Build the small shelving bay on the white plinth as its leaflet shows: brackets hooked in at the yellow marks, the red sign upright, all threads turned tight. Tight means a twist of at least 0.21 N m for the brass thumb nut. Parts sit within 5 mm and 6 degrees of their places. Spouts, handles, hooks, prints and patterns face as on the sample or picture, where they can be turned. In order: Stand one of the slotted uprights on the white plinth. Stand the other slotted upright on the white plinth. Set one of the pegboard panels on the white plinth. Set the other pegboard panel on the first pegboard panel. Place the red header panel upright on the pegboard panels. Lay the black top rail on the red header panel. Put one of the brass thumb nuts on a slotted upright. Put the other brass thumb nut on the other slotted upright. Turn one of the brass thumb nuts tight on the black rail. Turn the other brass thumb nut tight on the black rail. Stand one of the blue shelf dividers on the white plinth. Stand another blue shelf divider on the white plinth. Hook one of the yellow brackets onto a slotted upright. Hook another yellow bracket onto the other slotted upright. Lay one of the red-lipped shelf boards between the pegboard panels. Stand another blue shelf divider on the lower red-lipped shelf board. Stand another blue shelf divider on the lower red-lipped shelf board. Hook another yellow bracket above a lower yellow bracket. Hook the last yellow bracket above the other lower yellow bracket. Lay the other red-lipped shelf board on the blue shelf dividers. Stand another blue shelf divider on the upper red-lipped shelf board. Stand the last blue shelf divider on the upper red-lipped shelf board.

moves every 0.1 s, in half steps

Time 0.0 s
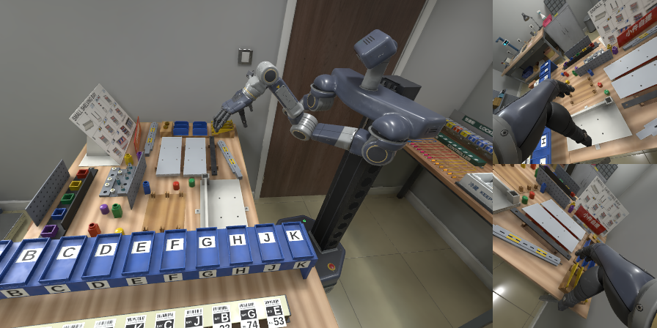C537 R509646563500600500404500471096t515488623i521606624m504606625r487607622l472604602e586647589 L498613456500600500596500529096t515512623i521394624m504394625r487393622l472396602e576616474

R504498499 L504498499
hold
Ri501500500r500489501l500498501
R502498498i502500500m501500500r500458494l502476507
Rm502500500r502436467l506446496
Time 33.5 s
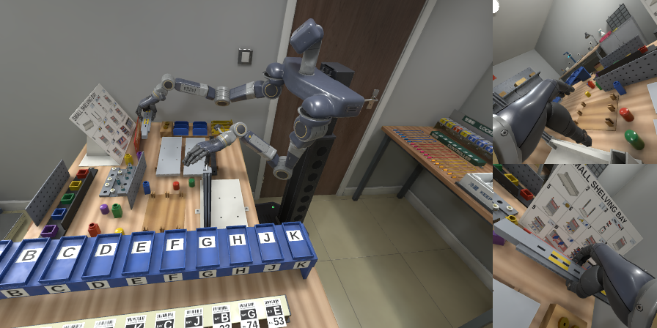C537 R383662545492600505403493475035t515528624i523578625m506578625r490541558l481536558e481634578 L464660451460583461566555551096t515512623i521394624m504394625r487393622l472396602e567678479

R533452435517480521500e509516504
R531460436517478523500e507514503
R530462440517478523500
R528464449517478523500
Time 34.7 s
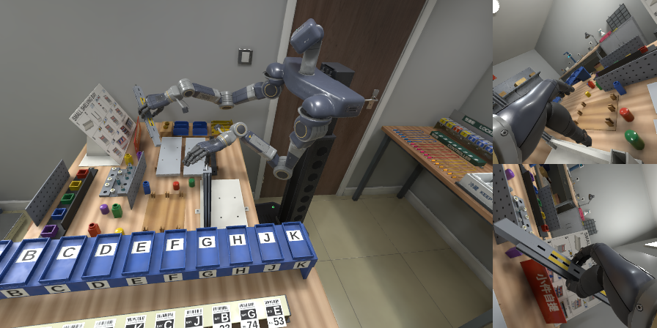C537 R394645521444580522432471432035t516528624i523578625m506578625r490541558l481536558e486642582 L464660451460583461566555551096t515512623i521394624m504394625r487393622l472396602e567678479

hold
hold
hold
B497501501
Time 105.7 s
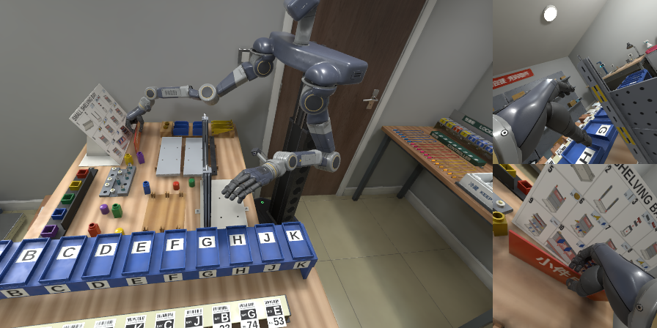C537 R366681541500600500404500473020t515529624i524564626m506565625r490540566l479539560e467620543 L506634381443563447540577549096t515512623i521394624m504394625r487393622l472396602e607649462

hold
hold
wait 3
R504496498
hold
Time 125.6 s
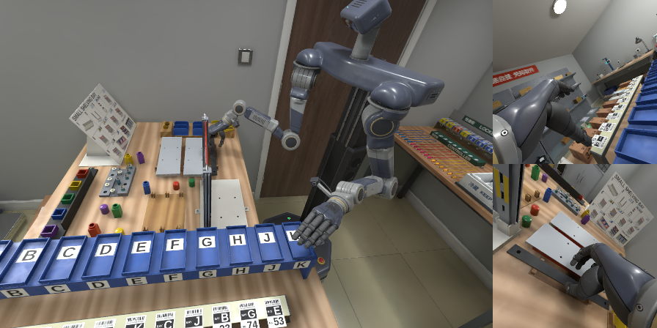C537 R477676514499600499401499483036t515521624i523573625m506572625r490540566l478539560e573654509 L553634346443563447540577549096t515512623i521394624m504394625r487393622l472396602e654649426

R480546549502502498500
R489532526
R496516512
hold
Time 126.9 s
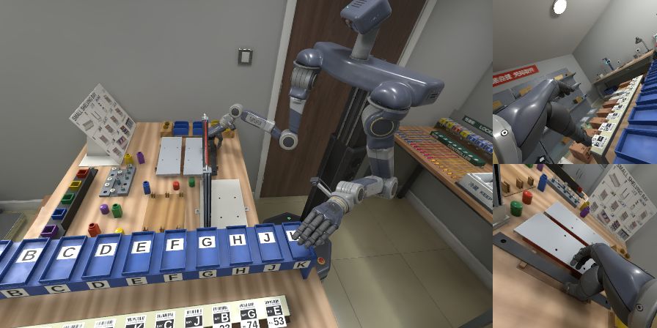C537 R475682519499600499401499484036t515521624i523573625m506572625r490540566l478539560e571654509 L553634346443563447540577549096t515512623i521394624m504394625r487393622l472396602e654649426

hold
R502516500
R502532500502500498500
R502534502e508500504
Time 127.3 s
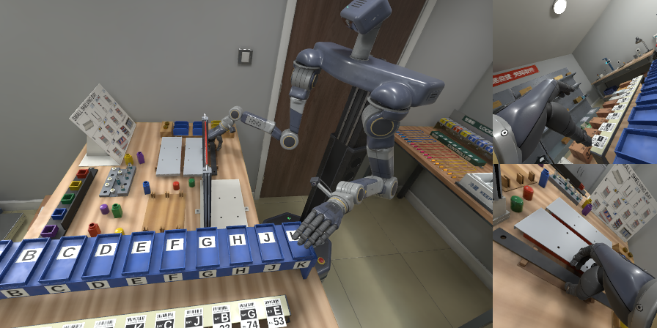C537 R475687519500600500401500484036t515521624i523573625m506572625r490540566l478539560e572654510 L553634346443563447540577549096t515512623i521394624m504394625r487393622l472396602e654649426

R500530500e508500504
R500528500e508502508
R502524502e508504508
R502514502
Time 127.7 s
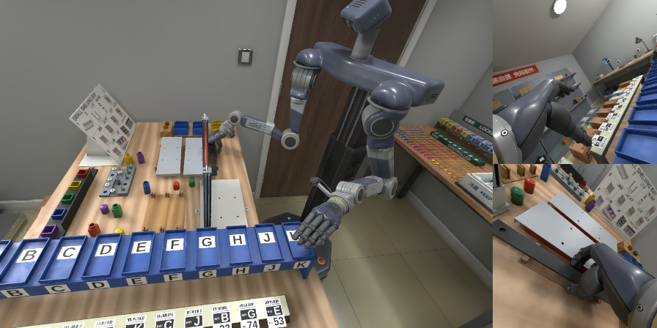C537 R475693519501600500401501484036t515521624i523573625m506572625r490540566l478539560e574655511 L553634346443563447540577549096t515512623i521394624m504394625r487393622l472396602e654649426

hold
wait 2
Rt500505500i500496500m500495500
hold
hold
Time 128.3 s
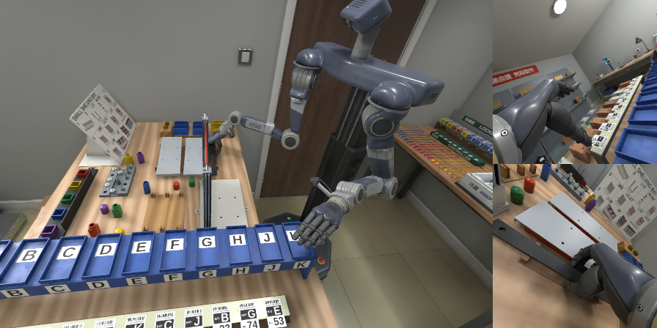C537 R474693519500600500401500484030t515524624i523570625m506569625r490540566l478539560e574655511 L553634346443563447540577549096t515512623i521394624m504394625r487393622l472396602e654649426

Rt500504500i500497500m500495500
Rt500504500i500497500
Rt500501500i500497500m501500500
Rt500499500i500496501
Rt500505499i500499500m500497499
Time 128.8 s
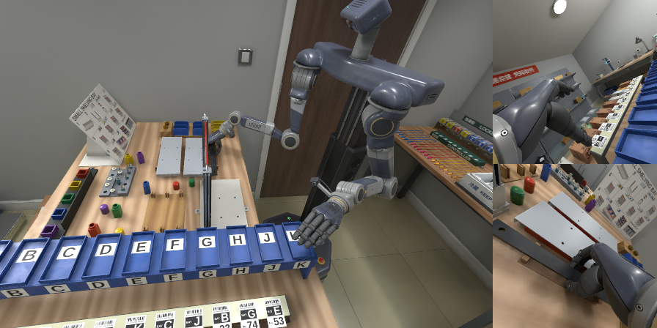C537 R474693519500600500401500484027t515525625i524566626m507567625r490540566l478539560e574655511 L553634346443563447540577549096t515512623i521394624m504394625r487393622l472396602e654649426

Rt501517495i499495498m499491497r500500498l500500498
Rt502527491i499490496m499487495r500500497l501500497
Rt503529489i499488496m499486494
Rt503527490r500500497l501501497
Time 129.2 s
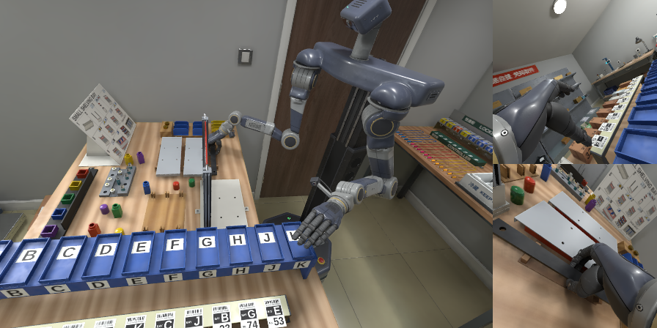C537 R474693519500600500401500484022t515529624i524566625m506566625r490540563l479539557e574655511 L553634346443563447540577549096t515512623i521394624m504394625r487393622l472396602e654649426

Rr500500497
Ri498488496l500500498
Rr500500497l500500498
hold
Rr500501497l500501498
Rl502499502
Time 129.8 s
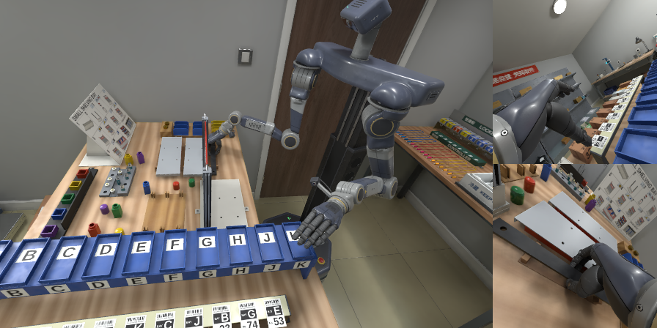C537 R474693519500600500401500484022t515529624i523566625m506566625r490541558l479540553e574655511 L553634346443563447540577549096t515512623i521394624m504394625r487393622l472396602e654649426

hold
hold
Rl501498502
Rl501498502
Rl501498502
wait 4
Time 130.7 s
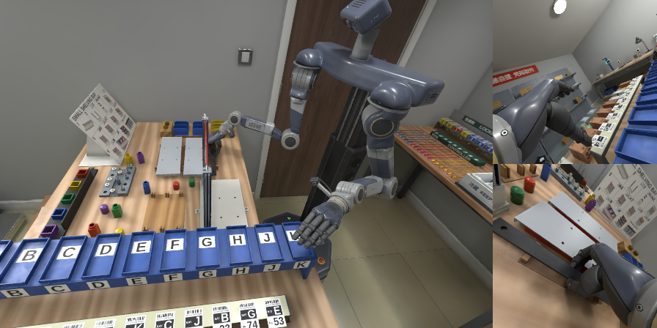C537 R474693519500600500401500484022t515529624i523566625m506566625r491541558l480536557e574655511 L553634346443563447540577549096t515512623i521394624m504394625r487393622l472396602e654649426

R502484500
R502470498
R510452490
R521440475
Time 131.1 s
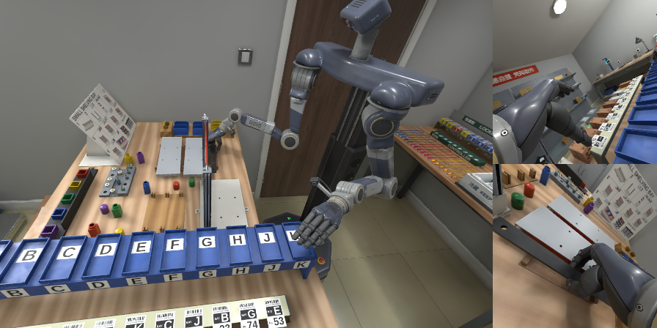C537 R475687518500600500401500484022t515529624i523566625m506566625r491541558l480536557e574655510 L553634346443563447540577549096t515512623i521394624m504394625r487393622l472396602e654649426

R535434455
R544432438
R548430430500498500500
R548430430
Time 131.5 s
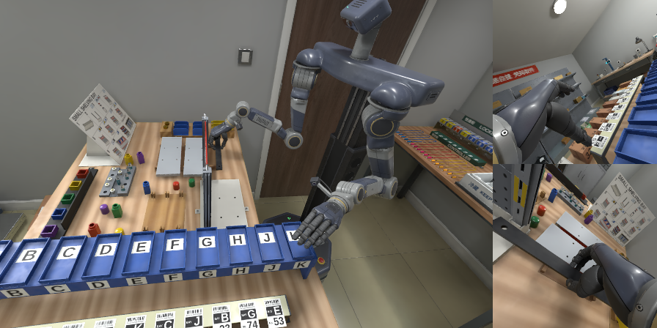C537 R483672506500600500401500484022t516529624i523566625m506566625r491541558l480536557e578655514 L553634346443563447540577549096t515512623i521394624m504394625r487393622l472396602e654649426

R546430432e503494472
R544428432e496490448
R540426431e492484434
R538424431e489478424
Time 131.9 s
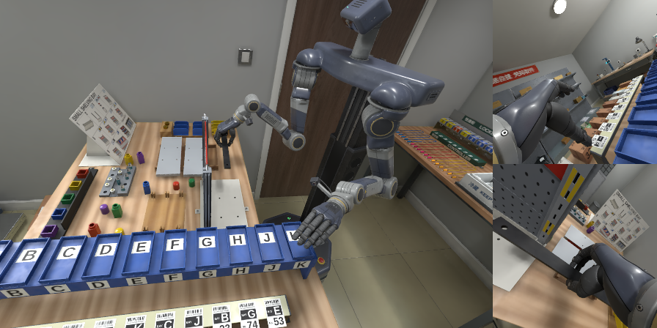C537 R493657491500600500401500484022t516529624i523566625m506566625r491541558l480536557e578653506 L553634346443563447540577549096t515512623i521394624m504394625r487393622l472396602e654649426

R534424431e489472416
R530422433e487466414
R526420433500498500500e485458414
R524420431e485452416
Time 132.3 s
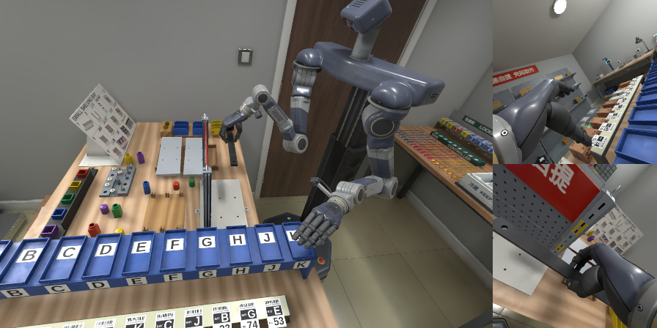C537 R499640475500600500401500483022t516529624i523566625m506566625r491541558l480536557e575646488 L553634346443563447540577549096t515512623i521394624m504394625r487393622l472396602e654649427

R518420431e485446420
R512420432e487438422
R506420430e501422418
R500420428e515408415
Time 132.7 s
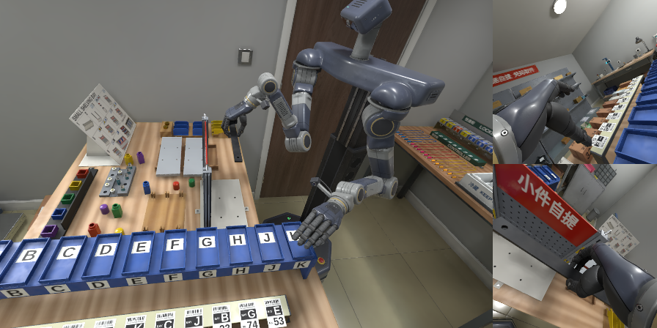C537 R502623460500600501401500483022t516529624i523566625m506566625r491541558l480536557e573632471 L553634346443563447540577549096t515512623i521394624m504394625r487393622l472396602e654649427

R492422428e517400423
R482426429e506408440
R470432427e485420456
R458438427498498500500e465428469
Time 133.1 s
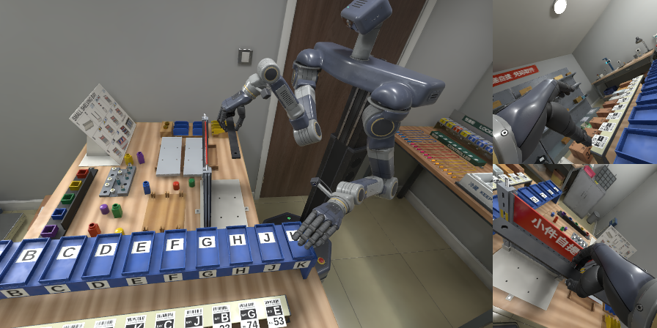C537 R498607443500600501401500483022t516529624i523566625m506566625r491541558l480536557e574612457 L553634346443563447540577549096t515512623i521394624m504394625r487393622l472396602e654649426

R445450426e453436480
R438462430e451440486
R436476438
R442490450
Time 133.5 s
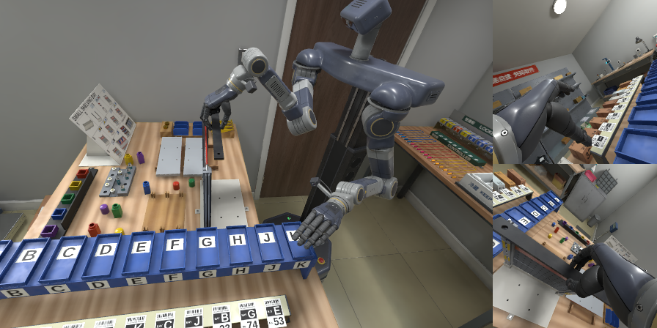C537 R485599427501600501402501482022t516529624i523566625m506566625r491541558l480536557e564599454 L553634346443563447540577549096t515512623i521394624m504394625r487393622l472396602e654649426

R463506469
R482514487
R494512496
hold
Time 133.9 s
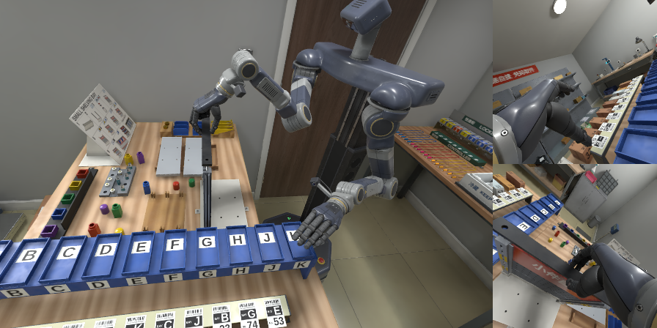C537 R479601422500600500402501482022t516529624i523566625m506566625r491541558l480536557e559597454 L553634346443563447540577549096t515512623i521394624m504394625r487393622l472396602e655649426

hold
hold
hold
hold
R502498506
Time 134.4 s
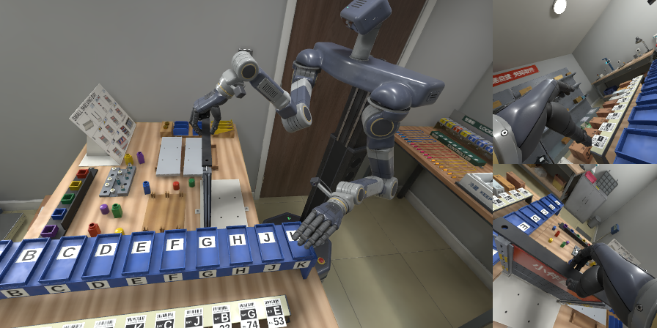C537 R479601422500600500402500482022t516529624i523566625m506566625r491541558l480536557e560597454 L553634346443563447540577549096t515512623i521394624m504394625r487393622l472396602e655649426

hold
hold
R500496504
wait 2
R500502504502500498500
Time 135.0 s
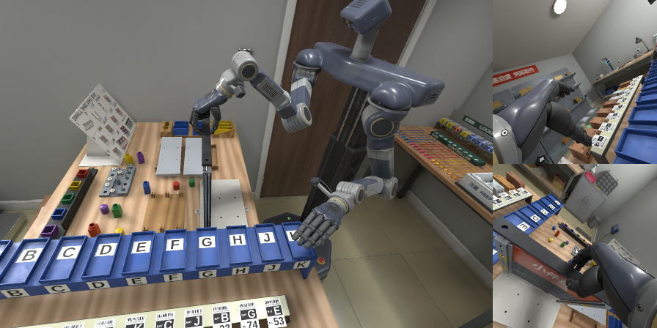C537 R479601422500600500402500482022t516529624i523566625m506566625r491541558l480536557e559597454 L553634346443563447540577549096t515512623i521394624m504394625r487393622l472396602e655649426

R500508504
R500512504
R502512502
R502510502
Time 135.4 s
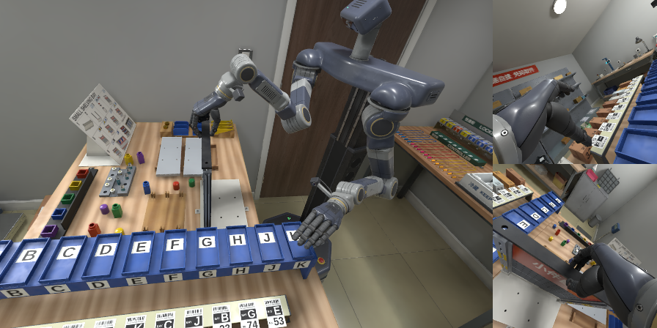C537 R479604422501600501402501482022t516529624i523566625m506566625r491541558l480536557e559599454 L553634346443563447540577549096t515512623i521394624m504394625r487393622l472396602e655649426

R502510504
hold
hold
hold
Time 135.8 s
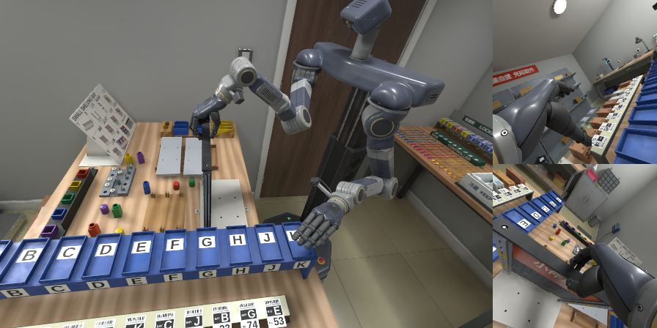C537 R479605422501600501402501482022t516529624i523566625m506566625r491541558l480536557e560600455 L553634346443563447540577549096t515512623i521394624m504394625r487393622l472396602e655649426

R500504504
R500510504
R498512504
R498508502500498500500
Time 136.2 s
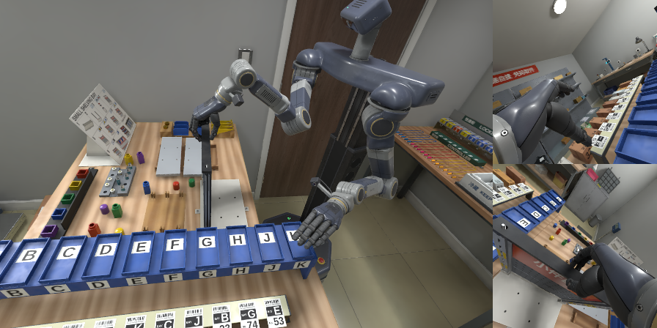C537 R478607422501600501402501482022t516529624i523566625m506566625r491541558l480536557e560601455 L553634346443563447540577549096t515512623i521394624m504394625r487393622l472396602e655649426

hold
R500500502500500500500
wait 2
R502500504t502520493i499491497m500490496l500499501
Rt501507498i500497499m500496499l500500501
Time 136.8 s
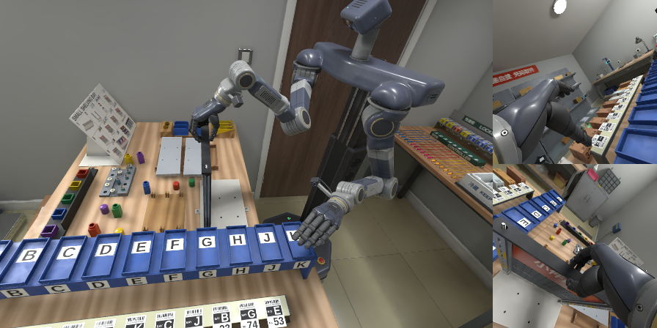C537 R478608422501600501402501481022t516529624i523566625m506566625r491541558l480536557e560601455 L553634346443563447540577549096t515512623i521394624m504394625r487393622l472396602e655649426

Rt500499500i500501500m500501500l500501500
Rt500498500i500502500m500502500l500501499
Rt500497500i500503500m500503500
Rt500497500i500504500m500504500l501500500
